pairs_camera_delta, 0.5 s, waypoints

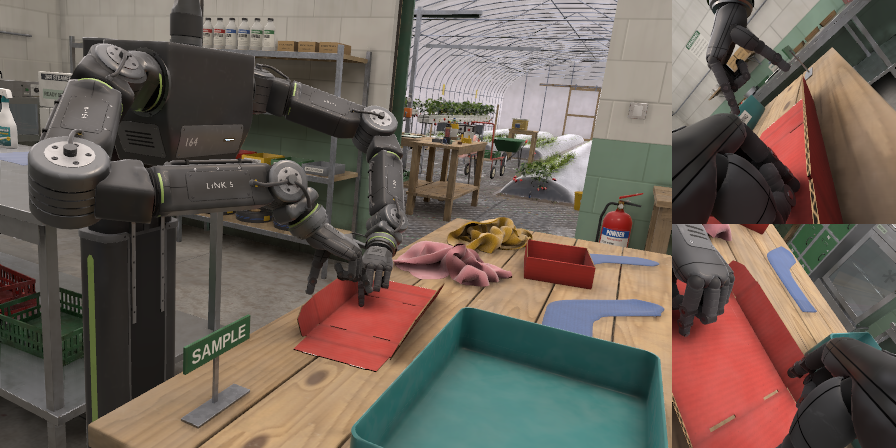R 7 107 910, -1 97 24, 100 -1 9, 60, tips 13 -10 103, 12 88 104, 5 37 63, -8 34 56, -18 33 50. L 52 149 1051, -16 97 -18, 18 21 96, 0, tips 18 -37 68, 14 -42 105, 5 -36 62, -8 -34 56, -19 -32 50. Base. Camera 394, 8 -97 -23

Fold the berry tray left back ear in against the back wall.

R: position x=-25 y=+43 z=+4 rotation rx=-0.5 ry=+8.7 rz=+5.8 grip=+1 thumb thumb_x=+1 thumb_y=-1 thumb_z=+0 index index_x=+0 index_y=+1 index_z=+0 middle middle_x=+0 middle_y=+0 middle_z=-1 ring ring_x=+0 ring_y=+0 ring_z=+0 little little_x=+0 little_y=+0 little_z=+0 | L: position x=-1 y=+7 z=+2 rotation rx=+0.5 ry=+0.0 rz=-0.1 thumb thumb_x=+1 thumb_y=+0 thumb_z=+0 index index_x=+0 index_y=+5 index_z=-2 middle middle_x=+0 middle_y=+0 middle_z=+0 ring ring_x=+0 ring_y=+0 ring_z=+1 little little_x=+0 little_y=+0 little_z=+0 | base forward=+0 left=+0 turn_left=+0.0
